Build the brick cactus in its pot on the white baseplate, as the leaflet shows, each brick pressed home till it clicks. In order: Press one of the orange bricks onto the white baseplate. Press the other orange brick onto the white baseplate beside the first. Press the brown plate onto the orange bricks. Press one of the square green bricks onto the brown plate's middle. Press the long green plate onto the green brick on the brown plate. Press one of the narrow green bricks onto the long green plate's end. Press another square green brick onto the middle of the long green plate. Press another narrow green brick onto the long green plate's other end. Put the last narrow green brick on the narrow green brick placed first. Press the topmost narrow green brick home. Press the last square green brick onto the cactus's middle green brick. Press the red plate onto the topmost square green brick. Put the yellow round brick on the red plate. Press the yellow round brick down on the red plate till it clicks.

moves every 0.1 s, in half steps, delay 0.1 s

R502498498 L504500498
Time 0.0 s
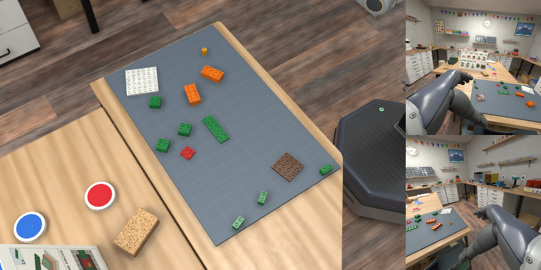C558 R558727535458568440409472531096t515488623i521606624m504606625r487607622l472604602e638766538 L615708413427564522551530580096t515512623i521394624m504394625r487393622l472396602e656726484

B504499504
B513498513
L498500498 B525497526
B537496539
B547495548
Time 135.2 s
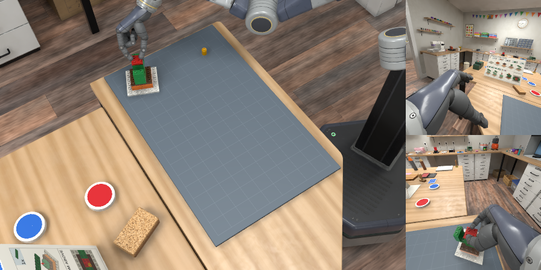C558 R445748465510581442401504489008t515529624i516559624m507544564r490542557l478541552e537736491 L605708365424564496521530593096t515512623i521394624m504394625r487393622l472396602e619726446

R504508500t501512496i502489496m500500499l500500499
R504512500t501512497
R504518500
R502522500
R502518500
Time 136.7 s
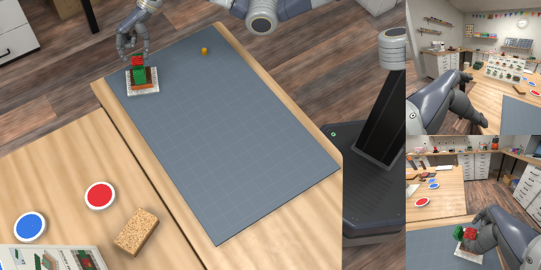C558 R445749465510581442401504489026t515518624i515575625m506543572r490540566l478540557e537736491 L605708365424564496521530593096t515512623i521394624m504394625r487393622l472396602e619726446

R506484501l500500502
R511474505500502502500
R528470515500508502500l501500501
R549478526498514500500t500504500i500496500
R568494536498520500500i500495500
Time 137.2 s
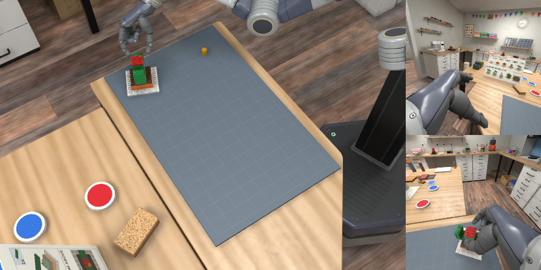C558 R450744468506581441400503494025t515519624i515575625m506543574r490540566l479540559e540741491 L605708365424564496521530593096t515512623i521394624m504394625r487393622l472396602e619726446

R579510544498524502500t500504500e566568508
R583524544498526502500t500504500i500495500e576568505
R584530542498526502500
R582536542498526502500t500503500
R580540542498526502500i500497500
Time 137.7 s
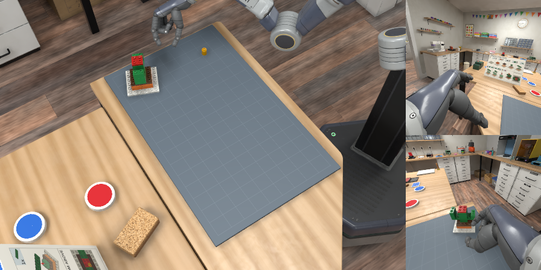C558 R471750480489580440402501519016t515524624i515568625m506543574r490540566l479540559e562758491 L605708365424564496520530593096t515512623i521394624m504394625r487393622l472396602e619726446

R578542541498526500500t500509498i501490498m500500498r500501498l500500499
R576542541498526500500t500502500i500497500m500500501r500501500l500499500
R570540536500522502500t500508498i501493498m500500499r500500498l500500499
R559536529500516502500t499497501i499505501m500500501r500500501l500500501
R544528523500512500500
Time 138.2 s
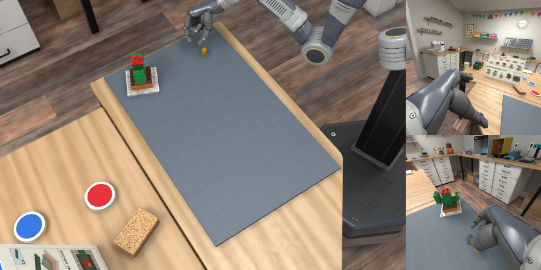C558 R490762490475579443409500540006t515531623i516561624m506543573r490540565l479539559e585767485 L605708365424564496521530593096t515512623i521394624m504394625r487393622l472396602e619726446

R530522516500506500500t500495501r500500501
R517516508500502500500
R508508503i500501500
hold
R502500500
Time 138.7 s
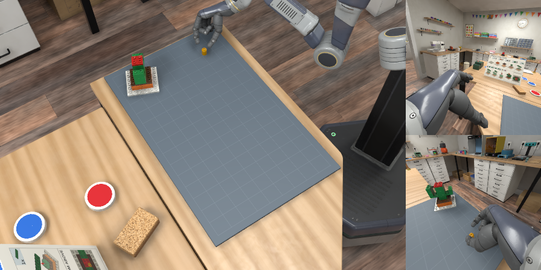C558 R493766492473579444410500543014t515526624i515567625m506543574r490540566l479539560e591768483 L605708365424564496521530593096t515512623i521394624m504394625r487393622l472396602e619726446

hold
hold
R502506500
R502514498500502500500
R502522498
R502526498
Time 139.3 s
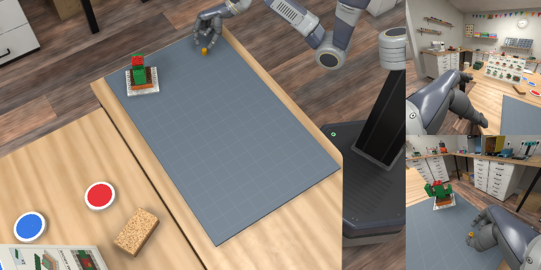C558 R493769492473579444410500544014t515526624i515567625m506543574r490540566l479539560e593768482 L605708365424564496521530593096t515512623i521394624m504394625r487393622l472396602e619726446

R502522500
R504514500t500503500i500496500
R504508500t500504500i500495500
R502504500i500495500
Rt500503500i501495500
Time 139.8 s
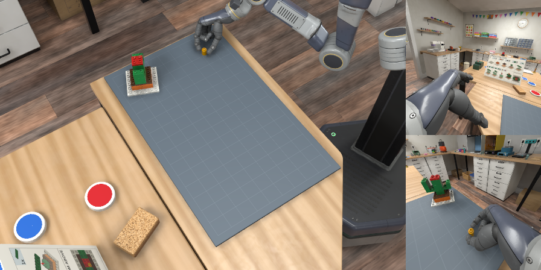C558 R493773492473579444410500544008t515530624i515563626m506543574r490540566l479539560e595768482 L605708365424564496521530593096t515512623i521394624m504394625r487393622l472396602e619726446

Rt500503500i501495500
Rt500503500i501495500
Rt500499500i500499499
Rt500504499i500495498r500500499l500500499
Rt501509498i501491497m500500497r500500497l500500497
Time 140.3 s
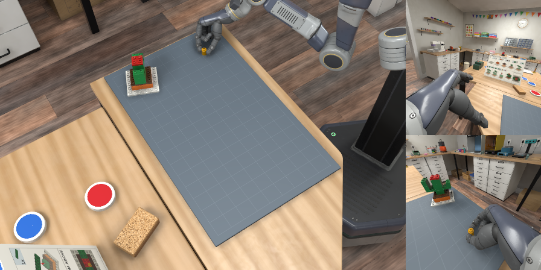C558 R493773492473579444410500544005t515530624i516558625m506543574r490540566l478539560e595768482 L605708365424564496521530593096t515512623i521394624m504394625r487393622l472396602e619726446

Rt501512497i501490497l501500497
R498492498m500500497r500500497
R493482495500502500500t501511497i502489497m500500497r500500497l501501498
R483472490500506500500m500500497l501500498
R472466483500510502500m500500497r500500497l500500498
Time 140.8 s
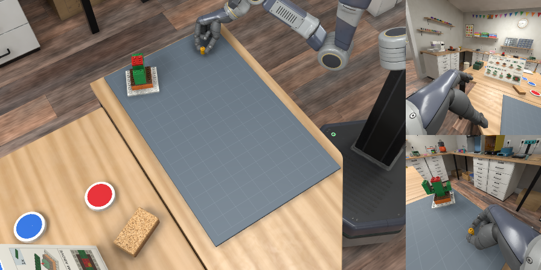C558 R491770491472579445411500546004t515532624i516557626m506543569r490540561l479540555e592768482 L605708365424564496521530593096t515512623i521394624m504394625r487393622l472396602e619726446

R459458475500516502500m500500497l500500498
R449452470500520502500m500500497r500501497l500500498
R443450467500522502500
R441450467500524502500m500500497r500501498l500501498
R441450467500526502500
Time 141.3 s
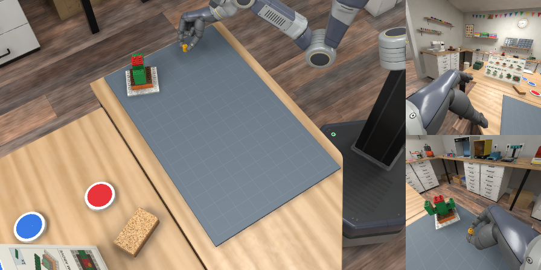C558 R476758483461578451421499561004t515532624i516557626m507544565r490541558l479540552e579766483 L605708365424564496521530593096t515512623i521394624m504394625r487393622l472396602e619726446

R444452465500526504500
R442456465500526504500i501490496m500501499r499501499l500501499e436476493
R442458465500524502500
R439460467500526502500
R440464465500526504500
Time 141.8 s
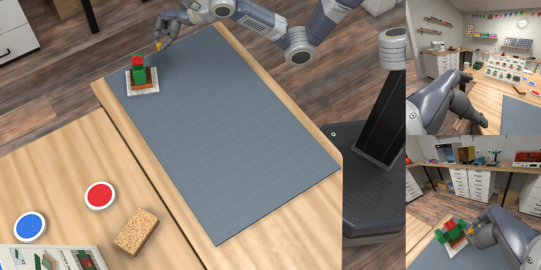C558 R458746474449577462438498579004t515532624i516557625m507545563r490542556l478542551e561759480 L605708365424564496521530593096t515512623i521394624m504394625r487393622l472396602e619726446

R446472465500522504500
R453482470500518502500
R462494477500514502500
R472506485500510502500
R485512490
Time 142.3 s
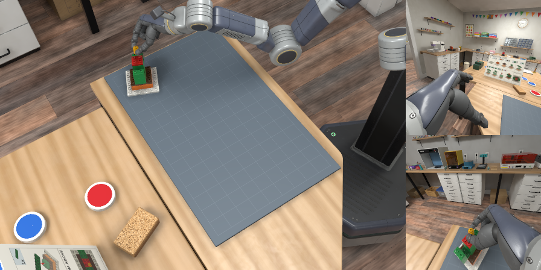C558 R445743467442576471452497587004t515532624i516557625m507545563r490542556l478542551e551751474 L605708365424564496521530593096t515512623i521394624m504394625r487393622l472396602e619726446

R495512495500502500500
R500508498
R504504500
R504502500
hold
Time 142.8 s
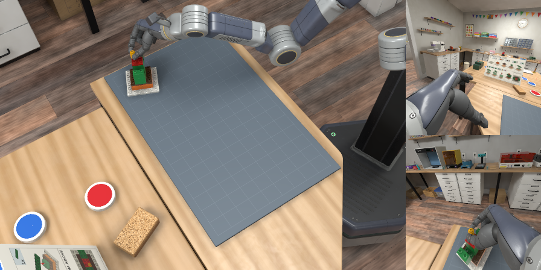C558 R444746466442576471452497588004t515532624i516557625m507545563r490542556l478542551e551751474 L605708365424564496521530593096t515512623i521394624m504394625r487393622l472396602e619726446

hold
hold
R504498502496500500500
R502500504494500499500
R502500504496500500500
hold
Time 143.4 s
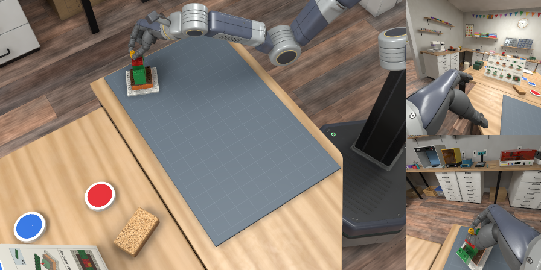C558 R444746467442576469452500588004t515532624i516557625m507545563r490542556l478542551e551751474 L605708365424564496521530593096t515512623i521394624m504394625r487393622l472396602e619726446

R504500500
R504502500
R504504500
R502504500
hold
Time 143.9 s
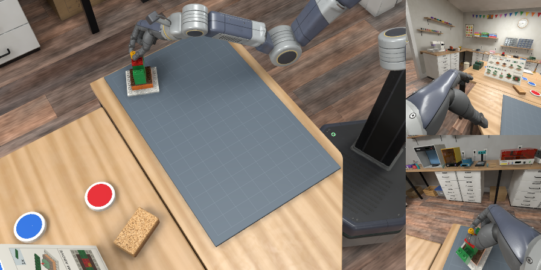C558 R444747467442575469452500588004t515532624i516557625m507545563r490542556l478542551e551752474 L605708365424564496521530593096t515512623i521394624m504394625r487393622l472396602e619726446

Rt501512496r500501499
hold
hold
R504508500
R504512500
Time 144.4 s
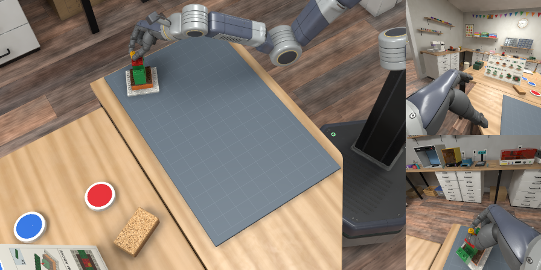C558 R444747467442575469452500588004t516532624i516558625m507545563r490543556l478542551e552752474 L605708365424564496521530593096t515512623i521394624m504394625r487393622l472396602e619726446

R504512500
hold
R502508500
hold
hold
R502510500
R502512500
hold
hold
R502514500t499511497
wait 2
R502518500
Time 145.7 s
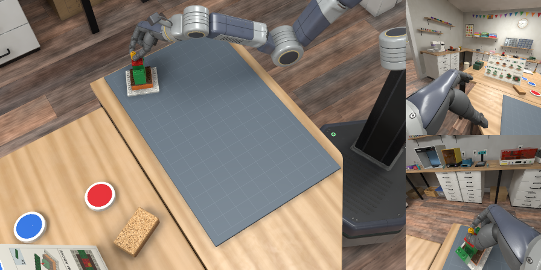C558 R444748467441575469452499588004t516533624i516558625m507545563r490543556l478542551e552752474 L605708365423564496520530593096t515512623i521394624m504394625r487393622l472396602e619726446

hold
hold
R502506500t499505499i501495499
R502498500t499500500i500499500
R502496500t500498500i500501500
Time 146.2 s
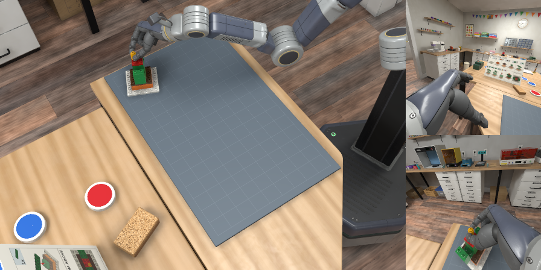C558 R444748467442575469452500588005t516532624i516558626m507545563r490543556l478542551e552752474 L605708365424564496521530593096t515512623i521394624m504394625r487393622l472396602e619726446

R504496500t500497500i499503500
Rt500497500i499504500
R504494500t500495500i500507500m500500502r500499502l500499501
R502486500500498500500t500498500m500497504r500497503l501497503
R502478500500494498500t499499500m500499507r500498506l501498505
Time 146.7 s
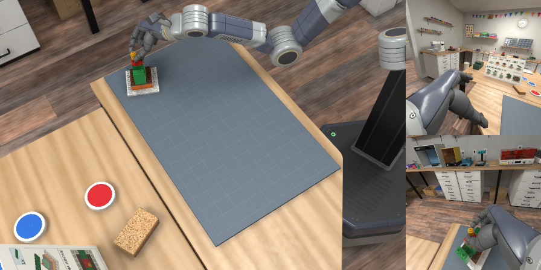C558 R444747467443576469452500588013t516526624i516565626m507544565r490541557l478540552e551752474 L605708365424564496521530593096t515512623i521394624m504394625r487393622l472396602e619726446

R502476500502488498500i499502500m500500504r500499504
R502480500502484496500m500500503l500500502
R500484500502484496500m500500502r500500502l500500502
R500486500502484498500r500500502e490492515
R502492500502488498500m500500502r500500502
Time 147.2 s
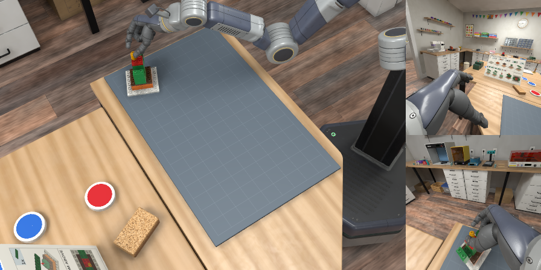C558 R444742466450578463440500580014t515526624i515568626m507543570r490540563l478539557e549750476 L605708365424564496521530593096t515512623i521394624m504394625r487393622l472396602e619726446

R502494502502492498500m500500502r500500502l501500502
Rm500500502r500500502
Rm499500502r500500502l500500502
Rm499501502l500500501
Rt500504501i501494500
Rm500501501
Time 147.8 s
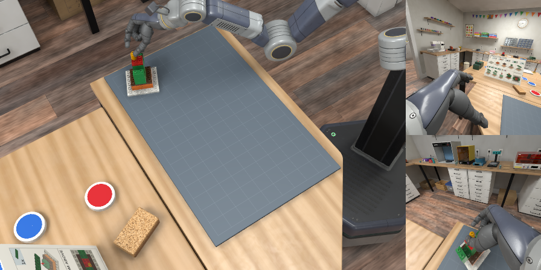C558 R444742467452579462438500578013t515527624i515567626m506543574r490540566l478539560e548749477 L605708365424564496521530593096t515512623i521394624m504394625r487393622l472396602e619726446

Rt500505500i501493500
Rt500506500i500493500
Rt500506500i500494500
Rt500505500i501493500
Rt500506499i501493499
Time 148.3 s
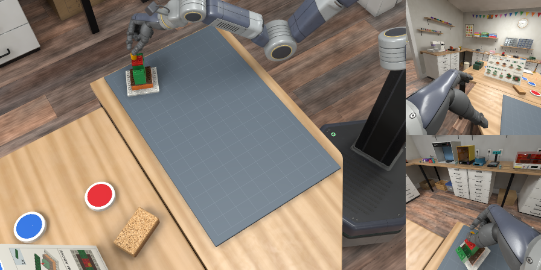C558 R444742467452579462438500578000t515536625i516556626m506544574r490540566l479539560e548749477 L605708365424564496521530593096t515512623i521394624m504394625r487393622l472396602e619726446

Rt500506500
hold
Ri500499500
Rt500505498i501494498m500500499r500500499l500500499
Rt500505498i501493498m500500497r500500497l501500498
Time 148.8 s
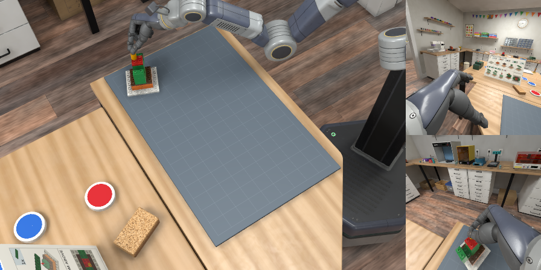C558 R444742467452579462438500578000t515540625i516552626m506544574r490540566l478539559e548749477 L605708365424564496521530593096t515512623i521394624m504394625r487393622l472396602e619726446

Rt500505498m500500497l501500497
R504500498m500500497r500500497
R504506498498500500500m500500497r500501498l500501498
R504510500r500501498
R504510500m500500498l500501499
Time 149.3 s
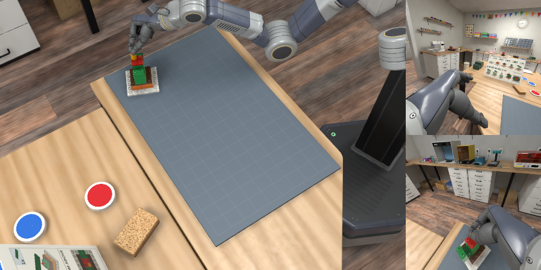C558 R444743466452579461438500578000t515540625i517551625m506544569r490541561l479540556e549750477 L605708365424564496521530593096t515512623i521394624m504394625r487393622l472396602e619726446

R504510500t500505498i501496498
R504510500t501509497i502492497
R502512500m500500501
Rt500511497i501492497
Rr500500501
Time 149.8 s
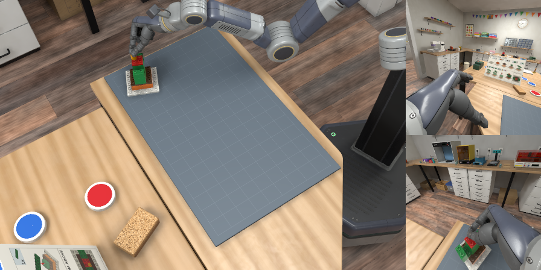C558 R444744466451578461438500578000t516538625i518548625m506544569r490541561l479540555e550750477 L605708365423564496520530593096t515512623i521394624m504394625r487393622l472396602e619726446

hold
hold
R504502500t500510497i501494498m500500501l500500501
R504494500t499504498i499502500m500500502r500500502l500500502
R502488500t499496499i498510501m500500504r500499503l501498503
R502482500t500494499i498513500m500500504r500499503l501499503
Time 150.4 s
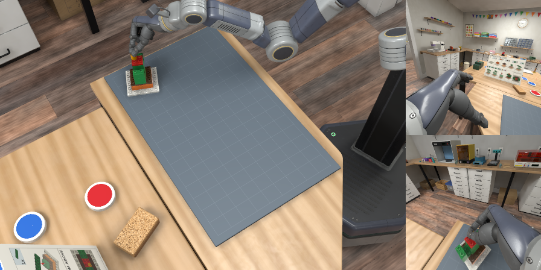C558 R444743466452579461438500578000t515537625i517550625m506544571r490541564l479540557e549750477 L605708365424564496521530593096t515512623i521394624m504394625r487393622l472396602e619726446

Rt500495500r500500502l500500502
R504492500i499506499l500500501
Rr500500501
hold
R504496500
R506488501
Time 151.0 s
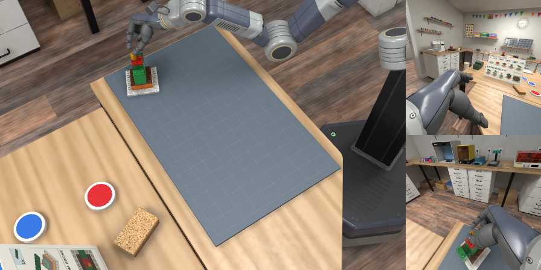C558 R444742466452579461438500578005t515532625i515561625m506544574r490540566l479539559e548749477 L605708365424564496520530593096t515512623i521394624m504394625r487393622l472396602e619726446

R512478499
R526470501
R542464503t500497500i500504500
R556460503t500492500i500508500
R568458502
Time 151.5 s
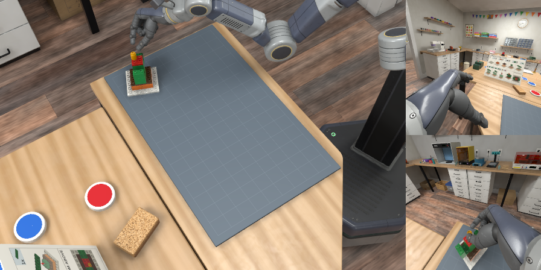C558 R451735467452578461438500578008t515531625i516563625m506544574r490540566l479539559e549750476 L605708365424564496521530593096t515512623i521394624m504394625r487393622l472396602e619726446

R576460503
R576464505
R564478504
R550490504
R532502502
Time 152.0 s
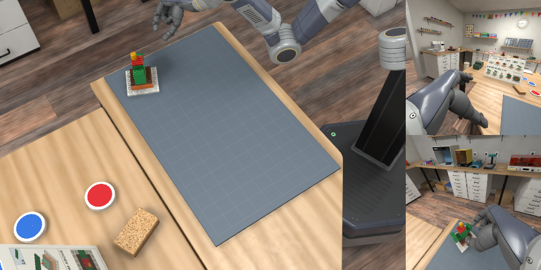C558 R469727467451578461438500578017t515525625i516569625m506544574r490540566l479539559e553753476 L605708365424564496520530593096t515512623i521394624m504394625r487393622l472396602e619726446

R518508500
R508506501
hold
hold
hold
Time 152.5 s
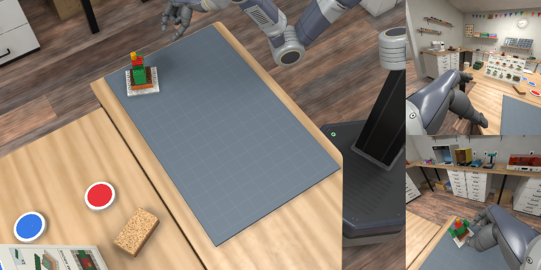C558 R472728468452579461438500578017t515524625i516569625m506544574r490540566l479539559e555754476 L605708365424564496521530593096t515512623i521394624m504394625r487393622l472396602e619726446

hold
hold
hold
hold
hold
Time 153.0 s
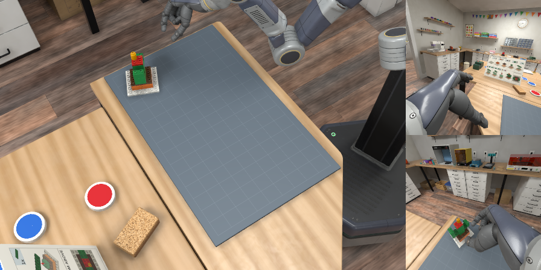C558 R472728468452579461438500578017t515524625i516569625m506544574r490540566l479539559e554754476 L605708365424564496521530593096t515512623i521394624m504394625r487393622l472396602e619726446

hold
hold
hold
hold
hold
